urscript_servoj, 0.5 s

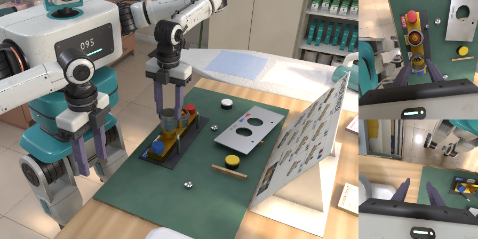R joints 101 52 -84 120 -76 100 -122, 374 -204 173, 0 0 -100, -21 98 0, 56. L joints 108 38 -97 123 105 -86 6, 347 120 137, 0 0 -100, 98 21 0, 54. Torso joints 390. Base. Camera 944 -594 762, -50 65 -57, 79 62 0
servoj([1.7671, 0.9068, -1.4622, 2.0920, -1.3315, 1.7403, -2.1374]) # right
rq_move(143) # right
servoj([1.8885, 0.6604, -1.6943, 2.1434, 1.8247, -1.4977, 0.0996]) # left
rq_move(148) # left
set_torso([0.390])
set_base([0.000, 0.000, 0.0000])

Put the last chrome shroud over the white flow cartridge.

servoj([1.7678, 0.9069, -1.4617, 2.0918, -1.3306, 1.7410, -2.1375]) # right
servoj([1.8272, 0.6541, -1.7701, 2.1641, 1.7206, -1.4230, 0.1193]) # left
rq_move(168) # left
set_base([0.000, 0.000, -0.0004])
